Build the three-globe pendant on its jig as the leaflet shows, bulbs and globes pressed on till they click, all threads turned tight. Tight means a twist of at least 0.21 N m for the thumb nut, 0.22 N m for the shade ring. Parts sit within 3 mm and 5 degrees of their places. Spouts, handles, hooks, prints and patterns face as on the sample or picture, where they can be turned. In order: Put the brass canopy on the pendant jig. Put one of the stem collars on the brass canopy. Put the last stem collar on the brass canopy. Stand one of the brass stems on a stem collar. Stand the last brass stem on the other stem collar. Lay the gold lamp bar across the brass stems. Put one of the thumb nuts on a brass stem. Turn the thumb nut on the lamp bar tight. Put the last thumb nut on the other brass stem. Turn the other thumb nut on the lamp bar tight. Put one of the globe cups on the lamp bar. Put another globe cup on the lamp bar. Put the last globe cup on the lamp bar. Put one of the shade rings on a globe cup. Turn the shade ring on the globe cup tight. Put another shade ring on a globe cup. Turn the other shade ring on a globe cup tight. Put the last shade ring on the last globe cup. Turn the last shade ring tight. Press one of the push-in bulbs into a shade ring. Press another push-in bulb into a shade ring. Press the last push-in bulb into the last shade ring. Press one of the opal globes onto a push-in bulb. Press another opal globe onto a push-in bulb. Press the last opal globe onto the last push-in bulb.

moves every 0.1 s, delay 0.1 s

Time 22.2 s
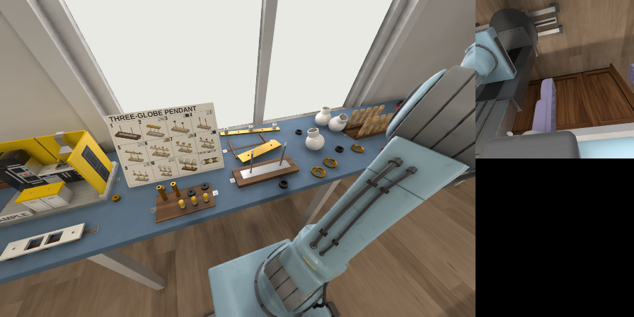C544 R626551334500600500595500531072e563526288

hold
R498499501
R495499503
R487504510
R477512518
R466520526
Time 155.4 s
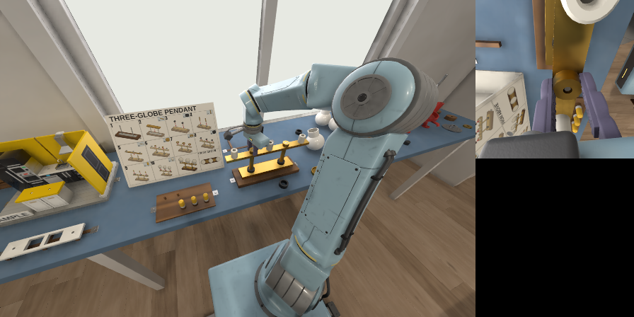C544 R513607369500600500535500406025e549526302

R507501501500555500500e489496493
R507501499500555500500e489496493
R506501498500555500500e490496492
R506501497500555500500e491497492
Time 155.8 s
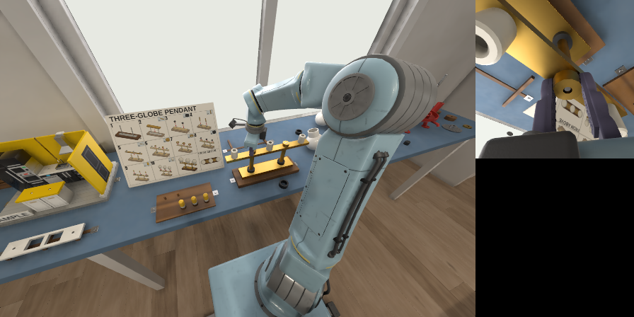C544 R516607369500600500453500412025e544524299

R505501496500554500500e491497492
R504501496500547500500e492497493
R502501496500537500500e495498494
R501501498500522500500
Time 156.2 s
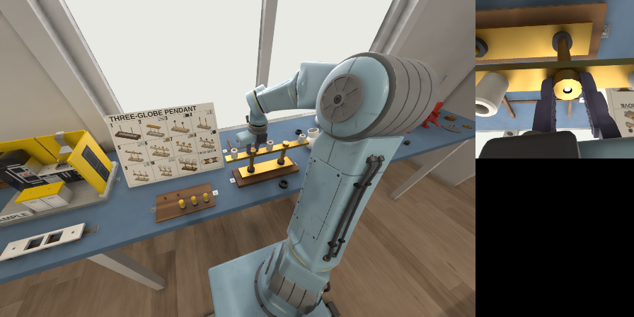C544 R518607368500600500406500467025e541523296

R501501499500509500500
hold
hold
R501501500500499500511
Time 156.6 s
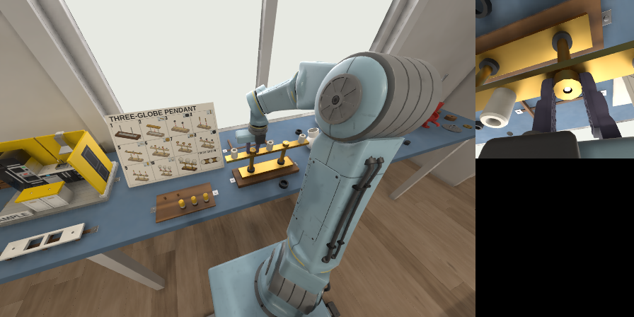C544 R518607367500600500402500480025e541523296

hold
hold
R499500500500500500500
R500500501500497500500
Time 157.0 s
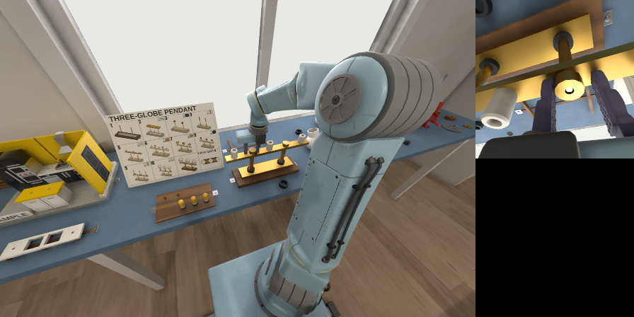C544 R518607367500600500402500480036e541523296

R502499503500486500500
R502499504500473500500
R499499505500459500500
R496500506500450500500
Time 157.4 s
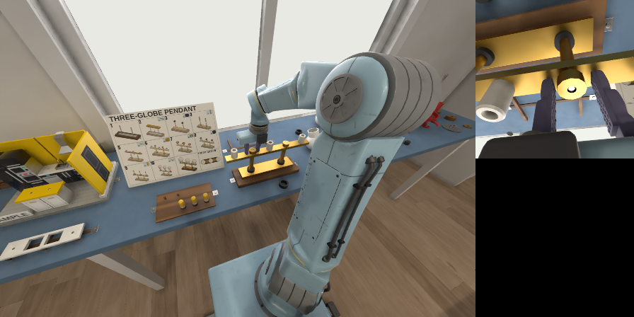C544 R518607368500600500412500452036e542524297

R494500506500445500500e512504511
R493500505500443500500e514504511
R492500503500443500500e512504509
R491500501500443500500e511505508
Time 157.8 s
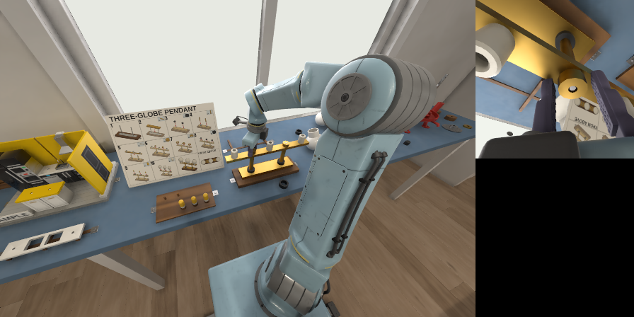C544 R516607371500600500475500403036e547526302

R492500499500443500500e512505507
R493500497500443500500e513505506
R493500495500444500500e514505506
R494500494501443500500e515505506
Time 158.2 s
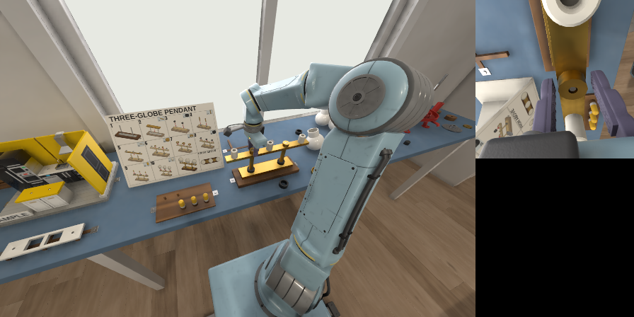C544 R512607370500600500558500418036e553528305

R495500493501444500500e516505505
R497500492500443500500e517507506
R499501492500443499500e519508506
R500500492500443499500e521509506
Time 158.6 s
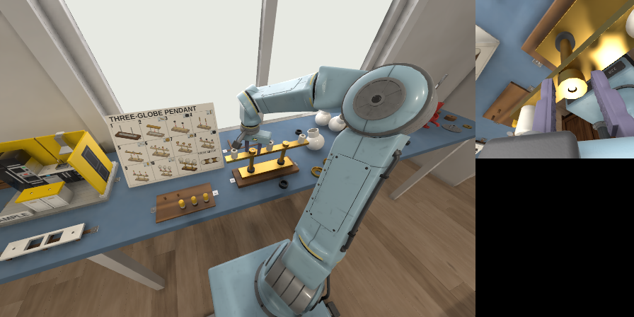C544 R511607367500600500599500490036e560531307

R502500492500443500500e522510507
R504500492500444500500e523512507
R505500494500445500500e523513507
R506500495500446500500e522513508
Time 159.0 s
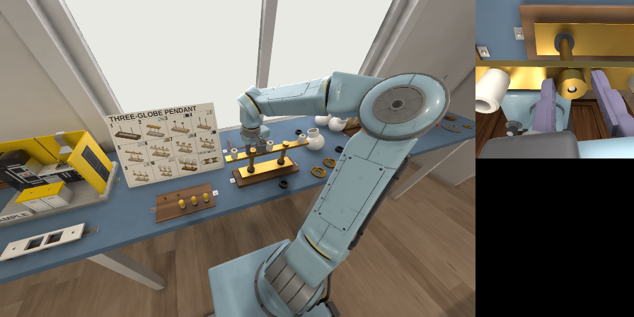C544 R512607363500600500573500568036e570536310

R507501496500447500500e521514508
R508501498500448500500e520514508
R506500500500456500500e515512507
R504500502500467500500e510509507
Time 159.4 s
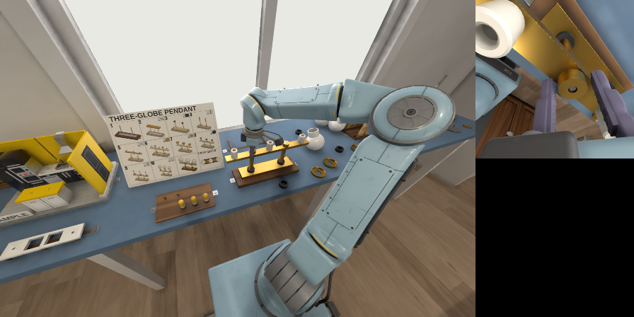C544 R515607362500600499504501600036e578541313

R502500503500480500500e505506505
R501500503500493500472
R500500501500499500500
hold
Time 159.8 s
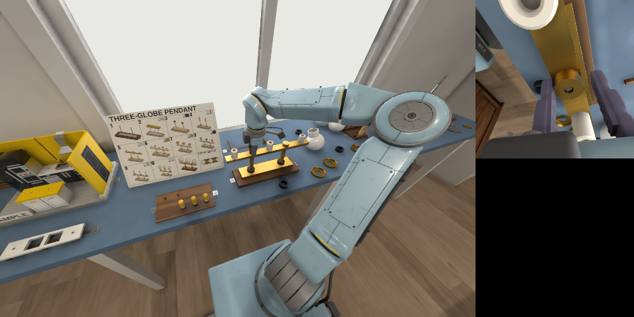C544 R515607363500600499479501598032e580543315

hold
hold
R500500500
R500500500500501500500
